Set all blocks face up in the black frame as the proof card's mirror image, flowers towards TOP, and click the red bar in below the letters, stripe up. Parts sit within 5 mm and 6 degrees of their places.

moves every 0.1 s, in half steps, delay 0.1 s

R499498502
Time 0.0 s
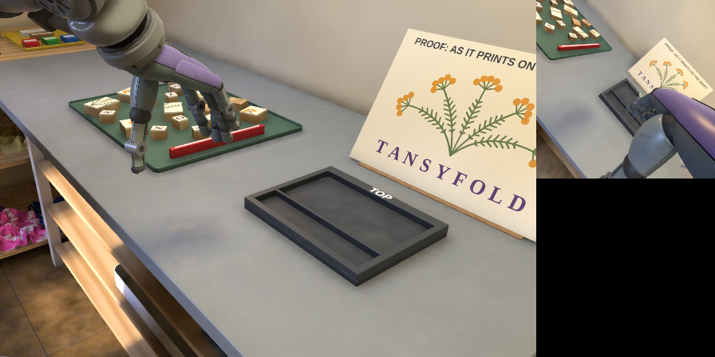C527 R474559386500600500561500579093t515490622i521603619m504605623r487605619l472601598e438511374

Rm500499500
Ri498500500m500485501r500493502l500498501
Ri496500500m500461494r500464501l501481507
Ri495500500m501442477r501441485l504457503
Rm502447465r503438464l509439482
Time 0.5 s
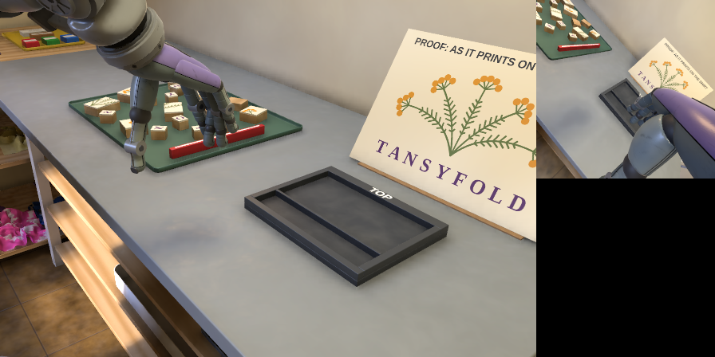C527 R474559386500600500561500579081t515490622i518603619m504568618r487572621l473583605e438511374

Rm502468470r505460461l509450468
Ri499500500m501488483r503483471
Rm501497493l503492483
hold
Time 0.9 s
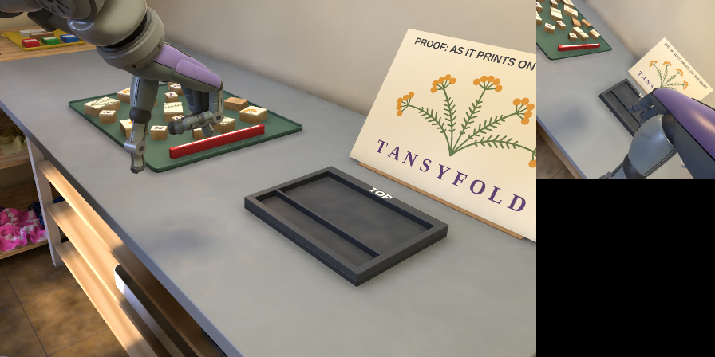C527 R474559386500600500561500579065t515490622i516603619m506537588r491532581l481533574e438511374

R499494502r500499497
R499480502l501500498e500482500
R499464502e500464500
R500454500l501500499e500454500
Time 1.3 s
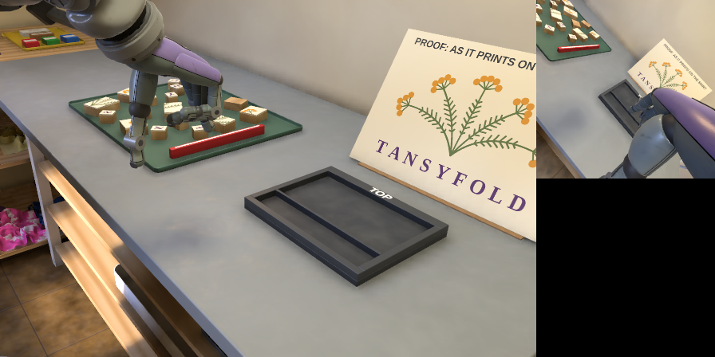C527 R474555386500600500561500579065t515490622i516603619m506537587r491531579l481533571e438507374

R500458500e500458500
R499470502e500470500
hold
R499496502
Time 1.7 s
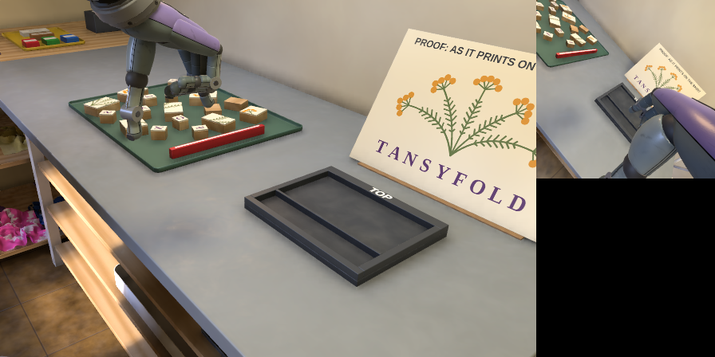C527 R474549386500600500561500579065t515490622i516603619m506537587r491531578l481533571e438501374

hold
hold
hold
R498502517500498500500t500503500i500498501
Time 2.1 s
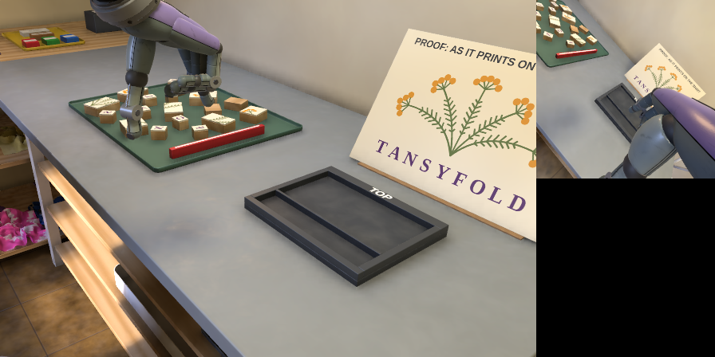C527 R474549386500600500561500579065t515490622i516603619m506537587r491531578l481533571e438501374

R498508535500494500500t500506500i500495502
R497516559500490500500t500509500i499492502
R497524581500488500500t500510500i499490503
R496530601500484500500t500511500i499490502
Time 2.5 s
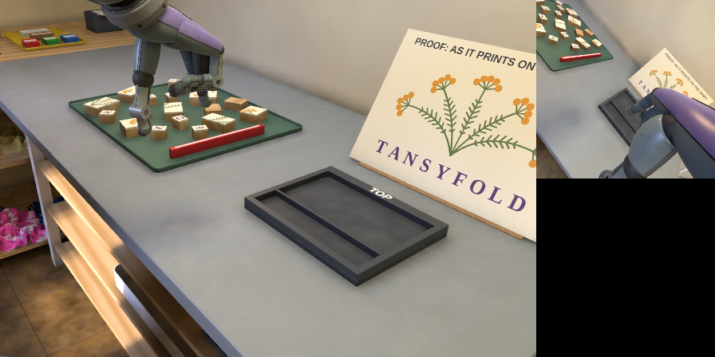C527 R473552397500600500556500583052t515499622i515596621m506537587r491531578l481533571e439504383

R495534618500482500500t500511500i500492502
R494536624500482500500t500504500i500497501
R495536627501480498500t500502500i500498501
R496536625503480499500i500497501
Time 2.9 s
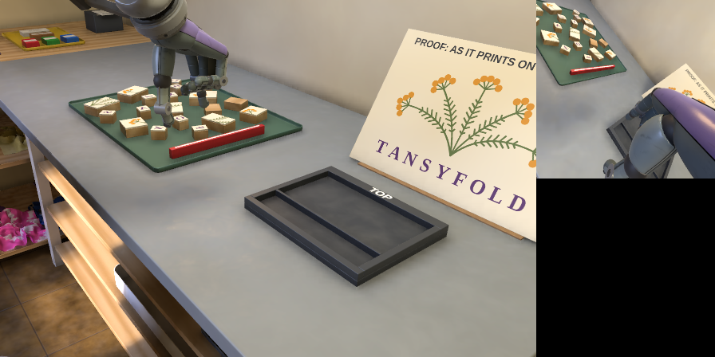C527 R473560422500600499544501590041t515507622i515589622m506537587r491531578l481533571e440510403

R496536623503480499500t500501500
R495536627502480501500t500502500
R495538627500480500500t500503500i500495501r500500499
R495538627501480498500t501512499i501487500m500498497r500499496l501499497
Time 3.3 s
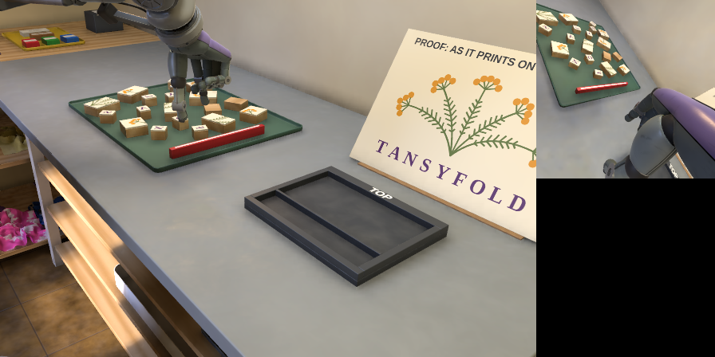C527 R472568448499600499531501595037t515509622i515585623m506537587r491531578l481533571e442517424

R496536625503480499500t499500500i500501500m499500500r500500499l501500500
R496536625503482499500t500502500i500498500m499500500
R496538625502482501500t499495500i499508499m500501502
R495536623503480499500t500497500r500500501
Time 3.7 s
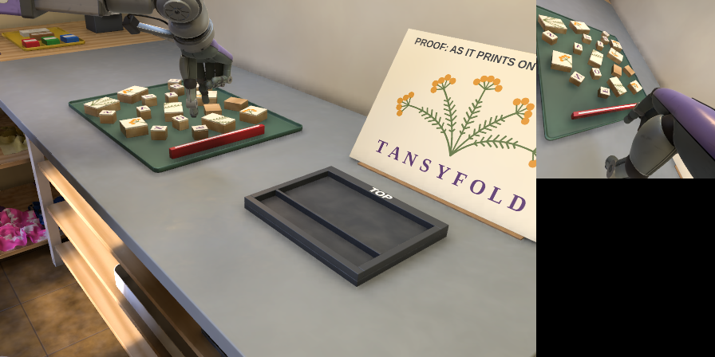C527 R471576474500600499518501598032t515512622i515581623m506536586r491531578l482532570e445523444

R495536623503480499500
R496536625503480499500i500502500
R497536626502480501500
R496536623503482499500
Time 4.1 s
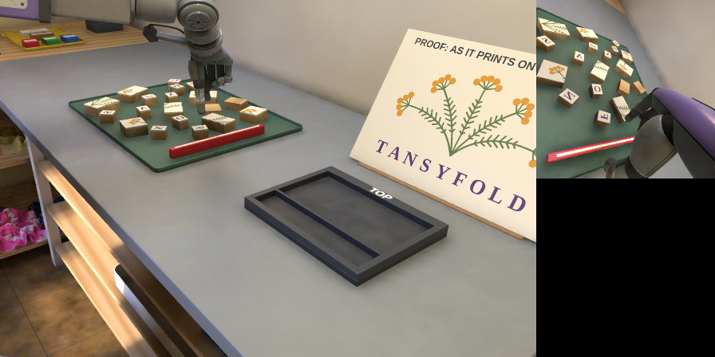C527 R470584500500600499503501600037t515509622i515586622m506536587r491531578l482532570e449530466

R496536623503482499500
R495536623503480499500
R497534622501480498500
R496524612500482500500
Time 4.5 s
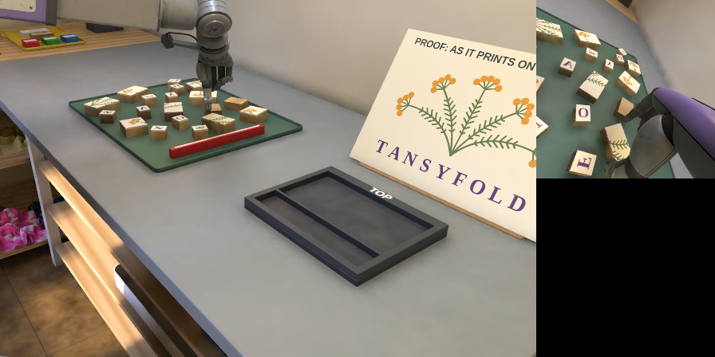C527 R469592526500600499488501599037t515509622i515586623m506536587r491531578l482532570e453537489

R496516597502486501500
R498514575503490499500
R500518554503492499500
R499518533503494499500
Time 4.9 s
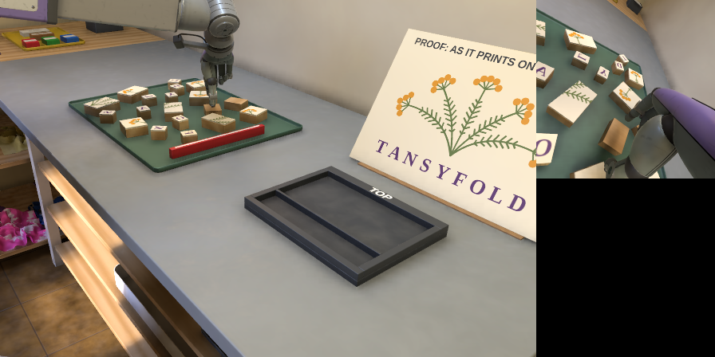C527 R468596542500600499480501598037t515509622i515586623m506536587r491531578l482532570e456541504

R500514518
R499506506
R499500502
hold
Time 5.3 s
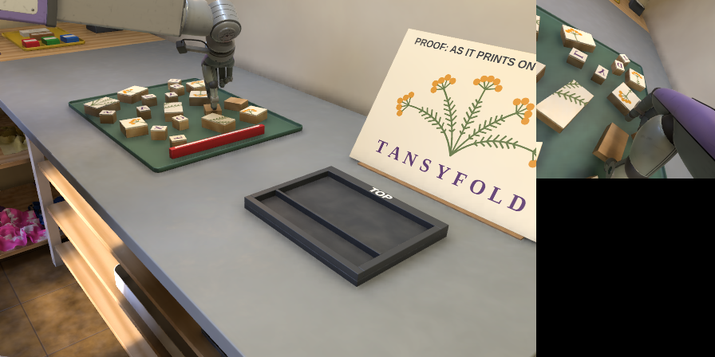C527 R468598545500600500479500598037t515509622i515586623m506536587r491531578l482532570e456543506

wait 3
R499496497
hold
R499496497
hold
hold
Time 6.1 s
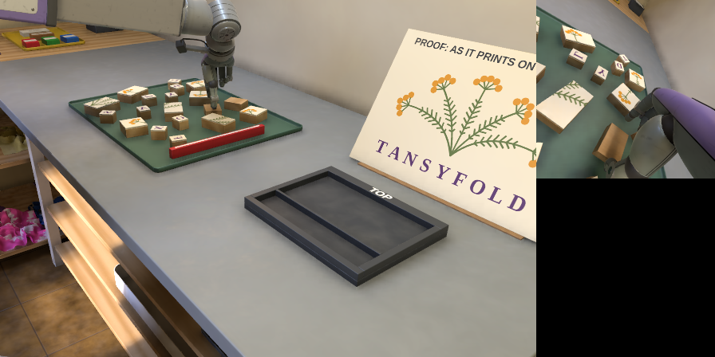C527 R468598545500600500479500598037t515509622i515586623m506536587r491531578l482532570e456542506

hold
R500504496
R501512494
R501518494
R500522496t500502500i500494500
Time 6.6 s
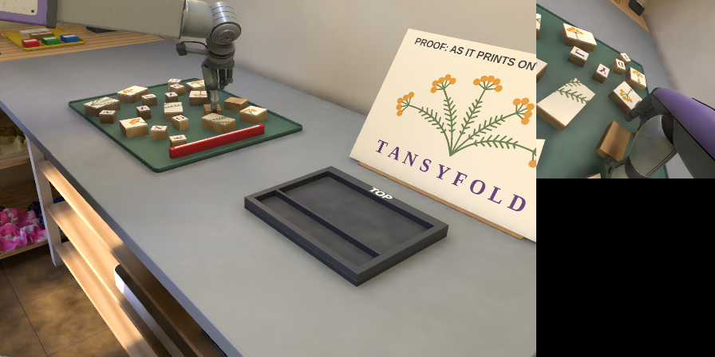C527 R468600544500600500479500598037t515509622i515586623m506536587r491531578l482532570e456544506

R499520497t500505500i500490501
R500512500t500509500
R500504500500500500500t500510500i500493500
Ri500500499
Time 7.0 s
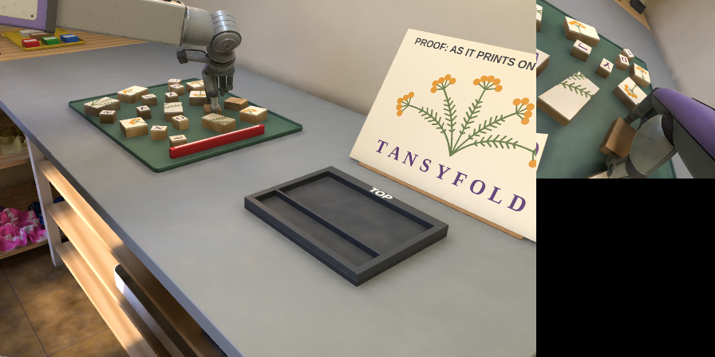C527 R468603544500600500479500598027t515515622i515577623m506536587r491531578l482532570e457547506

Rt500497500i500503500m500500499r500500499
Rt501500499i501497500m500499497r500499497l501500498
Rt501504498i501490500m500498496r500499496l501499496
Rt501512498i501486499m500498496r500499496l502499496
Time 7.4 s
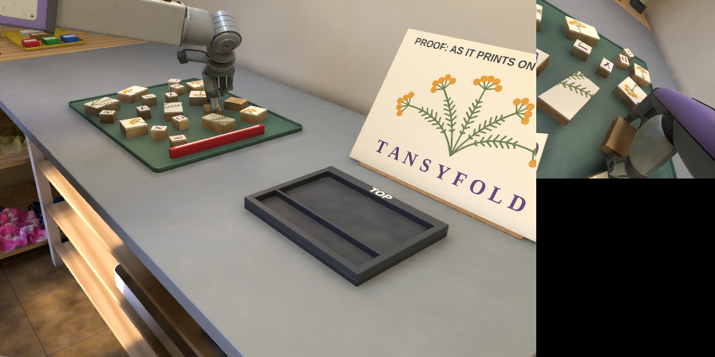C527 R468603544500600500479500598026t515515622i516577623m506536585r492531576l482532568e457547506

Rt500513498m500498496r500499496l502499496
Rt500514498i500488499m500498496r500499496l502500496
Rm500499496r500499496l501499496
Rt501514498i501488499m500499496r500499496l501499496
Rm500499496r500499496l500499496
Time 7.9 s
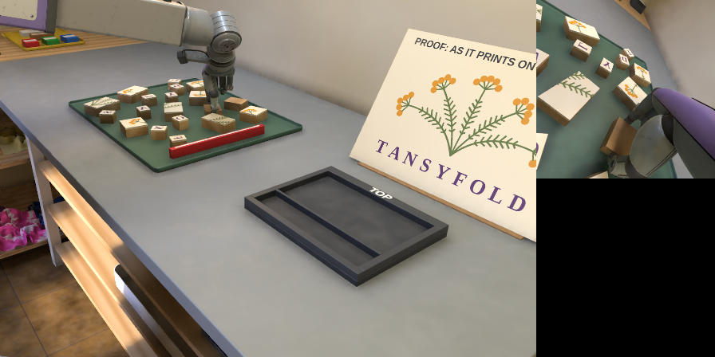C527 R468603544500600500479500598023t515517622i515576623m507533579r492529572l484531563e457547506

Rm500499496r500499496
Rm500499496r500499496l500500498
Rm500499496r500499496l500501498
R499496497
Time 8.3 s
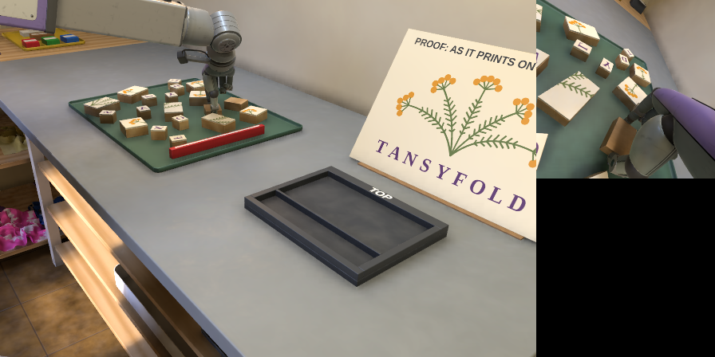C527 R468603544500600500479500598022t515517622i515576623m507532575r492528568l483530559e457547506

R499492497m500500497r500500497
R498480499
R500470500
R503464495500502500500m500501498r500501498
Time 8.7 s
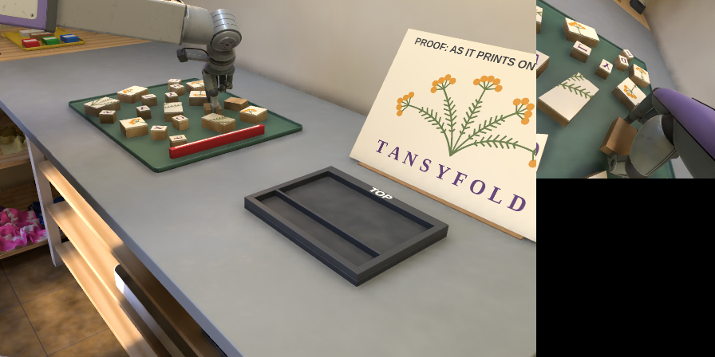C527 R468601544500600500479500598022t515517622i515576623m507532571r492528565l483531557e457544506

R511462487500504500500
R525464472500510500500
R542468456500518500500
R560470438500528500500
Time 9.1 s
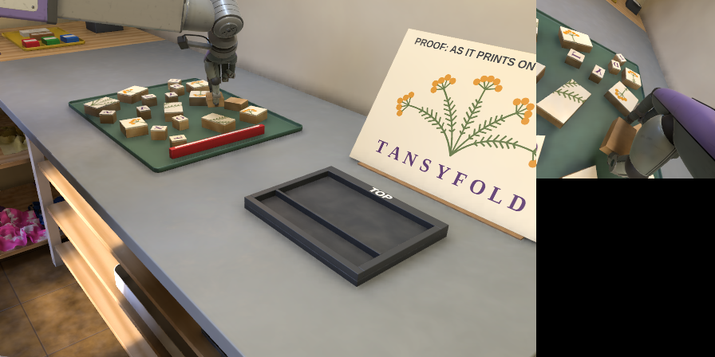C527 R472594540500600500484500599023t515517622i515576623m507533570r492529565l483531557e459538501

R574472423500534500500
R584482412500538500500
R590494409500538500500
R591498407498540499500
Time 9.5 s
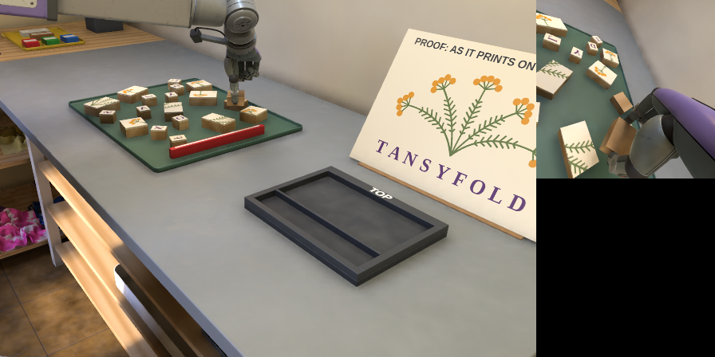C527 R488589524500600500509500600023t515517622i515576623m507533570r492529565l483531557e468535485

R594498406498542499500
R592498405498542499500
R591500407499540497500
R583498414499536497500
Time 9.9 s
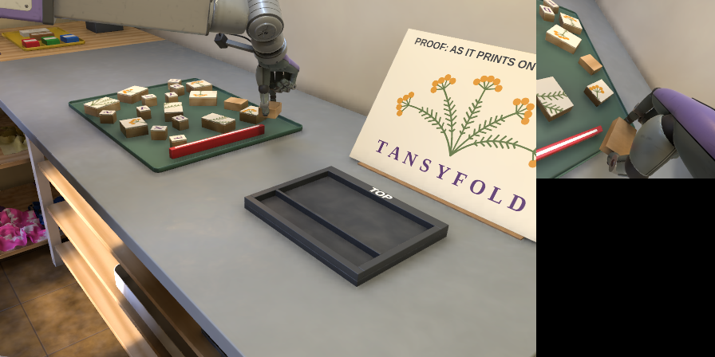C527 R508589505499600500537500593023t515517622i515576623m507533570r492529565l483531557e478535470

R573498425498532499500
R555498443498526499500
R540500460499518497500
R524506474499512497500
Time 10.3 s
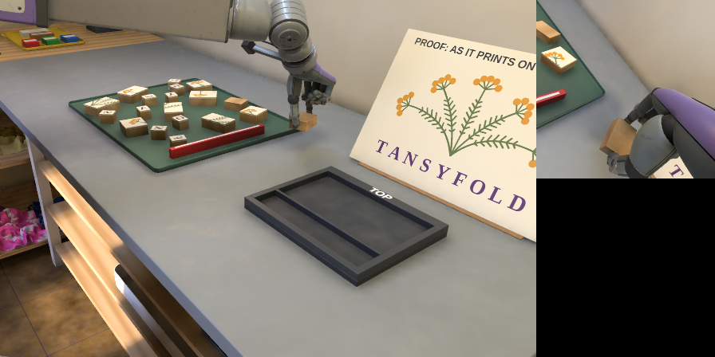C527 R522589491499600500556501583023t515517622i515576623m507533570r492529565l483531557e486535461

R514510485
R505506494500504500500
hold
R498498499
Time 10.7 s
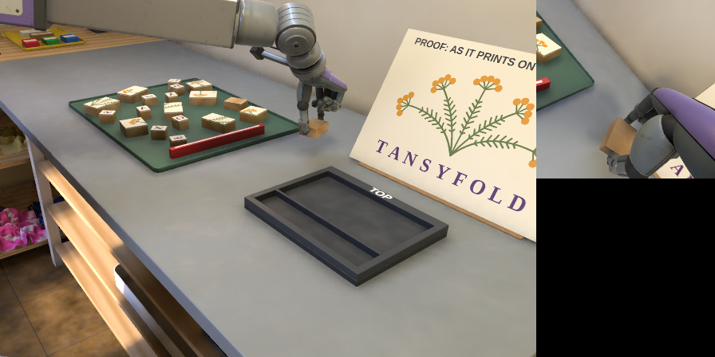C527 R525591488499600500560500580023t515517622i515576623m507533570r492529565l483531557e487537460

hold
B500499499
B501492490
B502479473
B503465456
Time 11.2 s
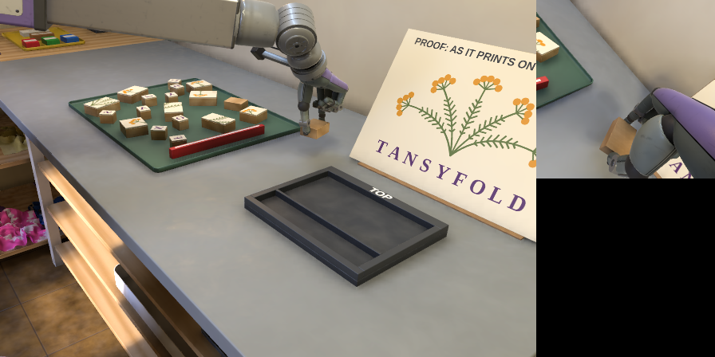C527 R527591483500600499561501579023t515517622i515576623m507533570r492529565l483531557e491537452

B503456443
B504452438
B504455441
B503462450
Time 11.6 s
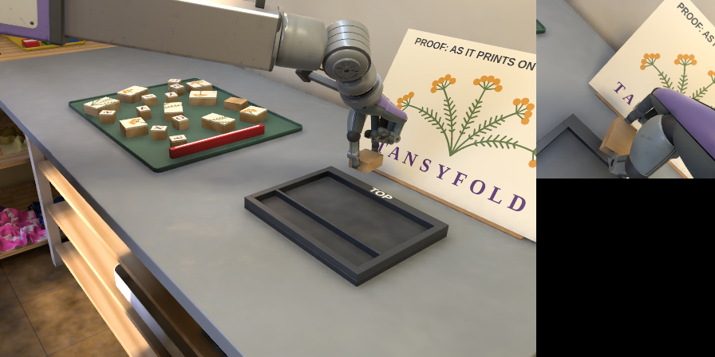C527 R550591439499600500573501568023t515517622i515576623m507533570r492529565l483531557e509537413

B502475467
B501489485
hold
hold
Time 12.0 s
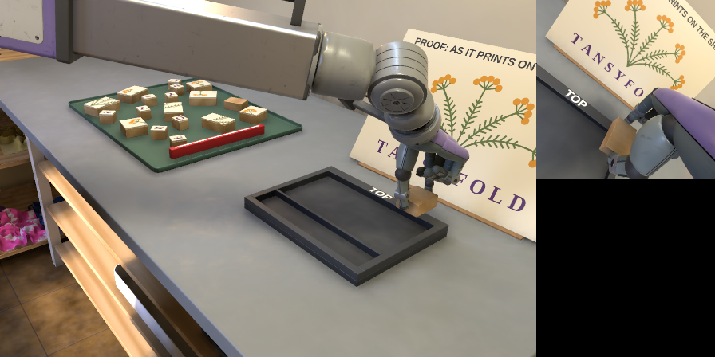C527 R557591416499600500579500562023t515517622i515576623m507533570r492529565l483531557e513537398

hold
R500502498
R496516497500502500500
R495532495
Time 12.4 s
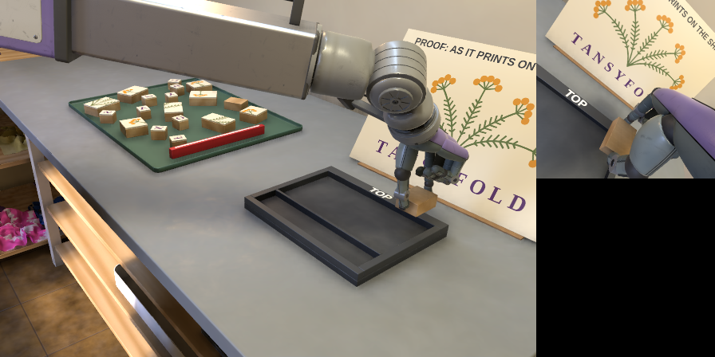C527 R557592416499600500579500562023t515517622i515576623m507533570r492529565l483531557e513538398

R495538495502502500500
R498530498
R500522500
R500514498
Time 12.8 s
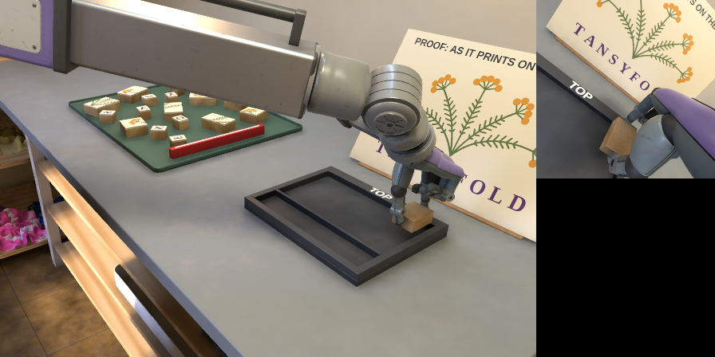C527 R557599415499600501579500561023t515517622i515576623m507533570r492529565l483531557e513544397

R504506499
R509502498t502510498i501490499
Rt500503500i500497500
R502498500t499500500i500501500r500500501
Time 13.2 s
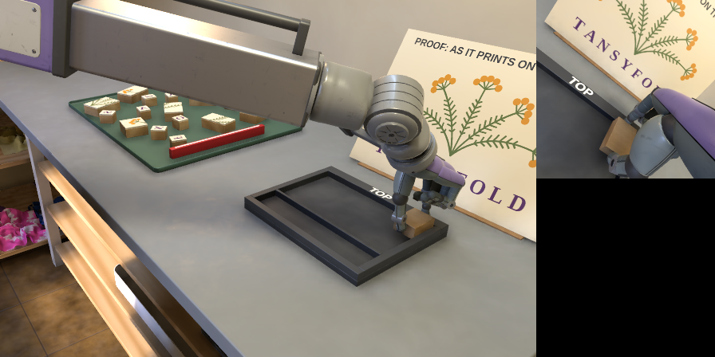C527 R558601415499600501579500561023t515516622i515576623m507533570r492529565l483531557e514545397

Rt499500500r500500501
Rt499500500i500501500r500500499
R500498500t500500499i500502500r500500499
Rt500498500i500504500
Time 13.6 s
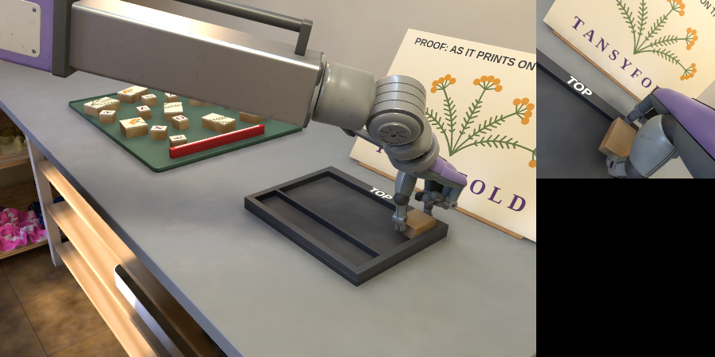C527 R558601415499600501579500561026t515514622i515578623m507533570r492529565l483531557e514545397

Rt500494500i500508500m500500505r500500503l500500503
Rt500492500m500501511r499501505l500499505
Rt500495500m500501511r499501505l499501509
Rt500499500m500503510l500500505
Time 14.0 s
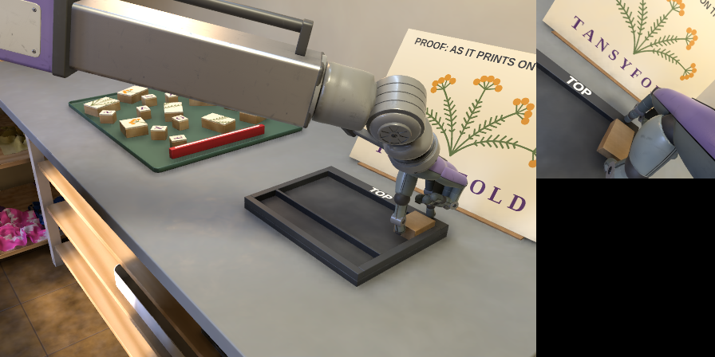C527 R558601415499600501579500561037t515507622i515585623m507533579r492529570l483530562e515545397

R498490500t500503500m500503507r500501503l500501504
R498482502r500501503l500501502
R493472505500496500500m500501503r500501503l500501502
R483468513500490500500r500501503l500501502
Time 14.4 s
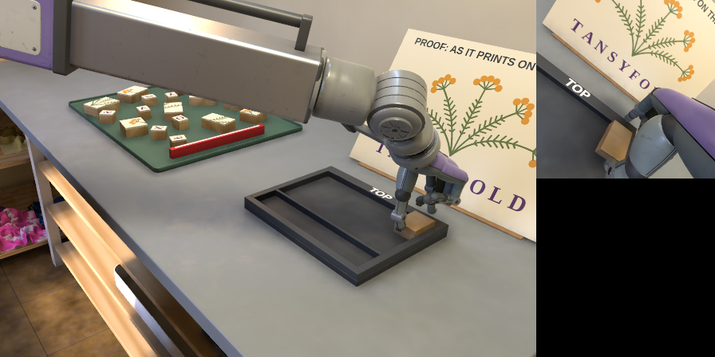C527 R558598415499600501579500562036t515510622i515586623m507536586r492530574l482532566e514543398

R462468527500478500500r500501503l500501502
R443474541500464500500r500501503l500501505
R423484556500450500500
R411492568500442500500
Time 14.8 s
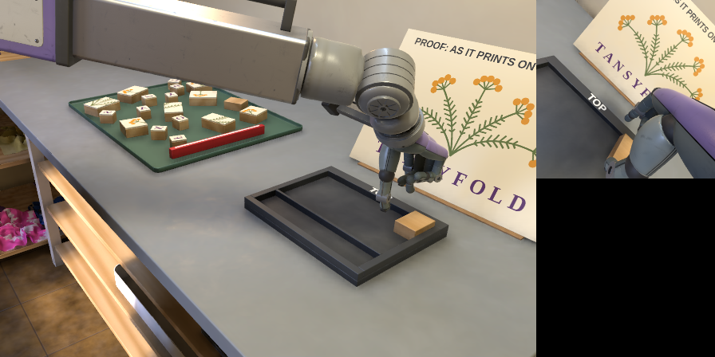C527 R547593423499600500562500578036t515510622i515586623m507536586r492532578l482533570e509538401

R401498576500436500500
R394498578500432502500
R392498580502430502500
R391498582502428502500
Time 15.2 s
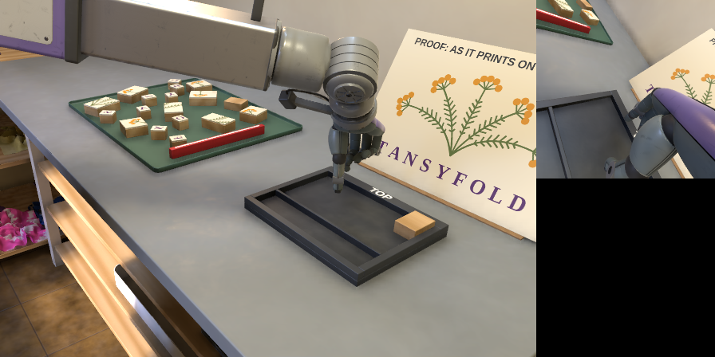C527 R526593439500600499519501598036t515510622i515586623m507536586r492532578l482533570e500538412

R394500580502430502500
R394500580502430502500
R391500582502428502500
R392498580500428502500
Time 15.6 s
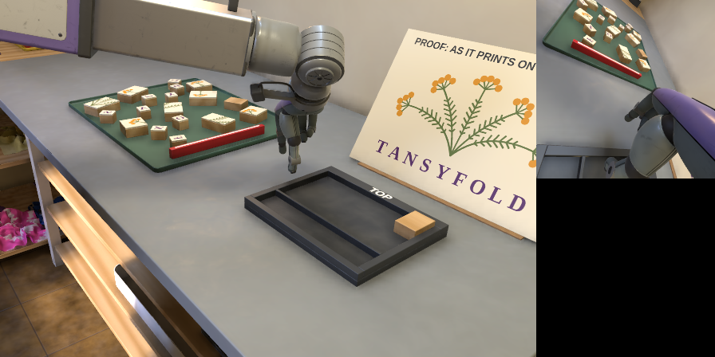C527 R504593456501600499469501595036t515510622i515586623m507536586r492532578l482533570e491538429

R392498580500430502500
R392500580502432502500
R392500580501430504500
R392500580500430502500
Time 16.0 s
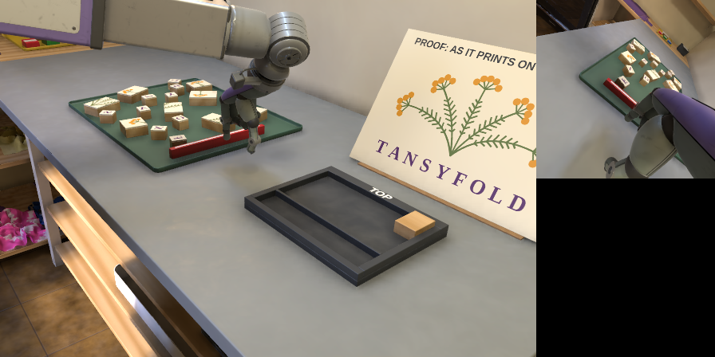C527 R482593473501600500427501569036t515510622i515586623m507536586r492532578l482533570e481537450

R394500580500430502500
R392500580502430502500
R392498580502430502500
R394498580500430502500
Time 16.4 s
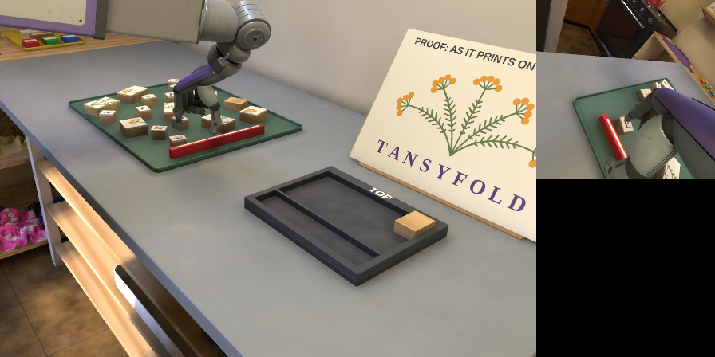C527 R460593490501600500403501525036t515510622i515586623m507536586r492532578l482533570e466537474

R394498580500430502500
R394500580502430502500
R404500570502438502500
R416500562500446502500
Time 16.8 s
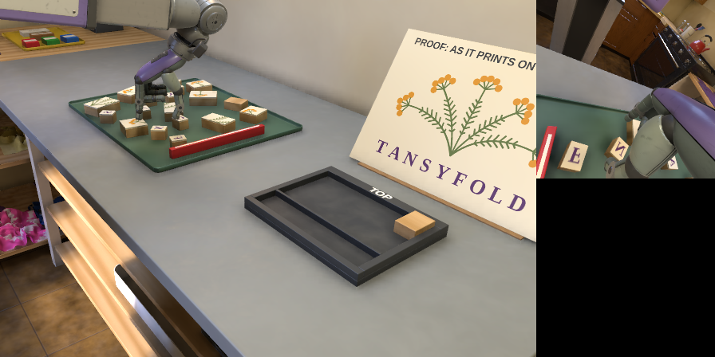C527 R439593506501600500403501476036t515510622i515586623m507536586r492532578l482533570e447537499

R437508546500460502500
R452516535502470502500
R469518522502480502500
R483514511500488500500
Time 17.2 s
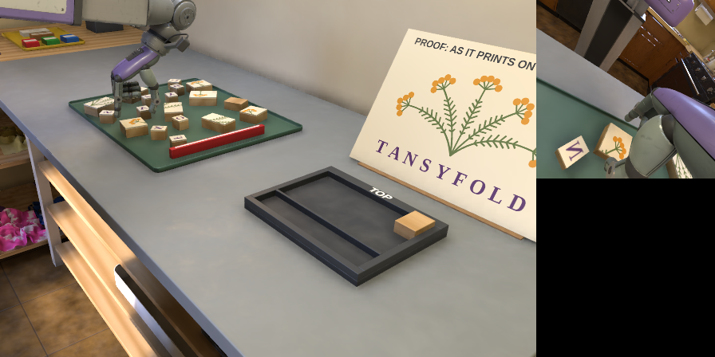C527 R428595514500600500411500454036t515510622i515586623m507536586r492532578l482533570e435540511

R493508503
hold
hold
hold
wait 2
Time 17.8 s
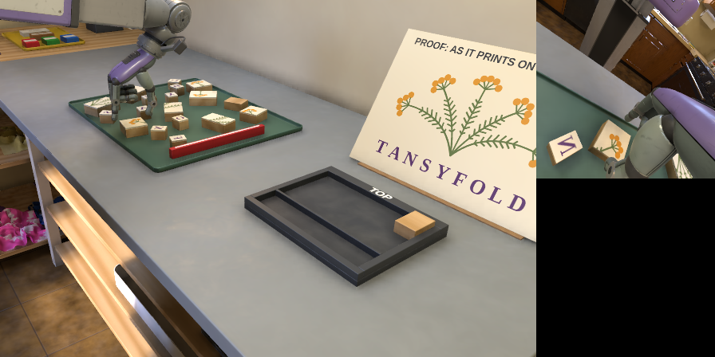C527 R427597515500600500412500452036t515510622i515586623m507536586r492532578l482533570e434541512

hold
R501498496
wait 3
R502508498502498500500
R504518499
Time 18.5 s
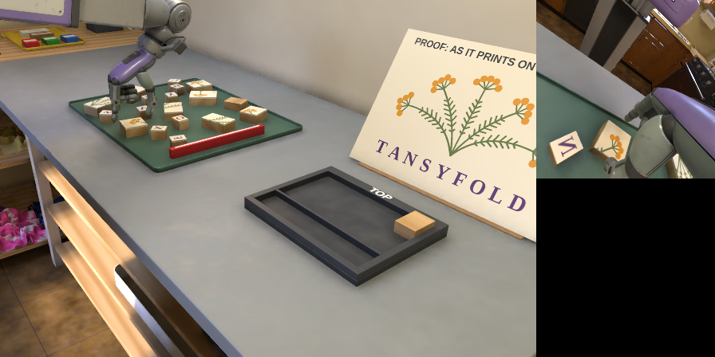C527 R427597515500600500412500452036t515510622i515586623m507536586r492532578l482533570e435541512

R502522498
R500522500i500498500
R500518498t500504500i500494500
R500514498t500508500i500491500
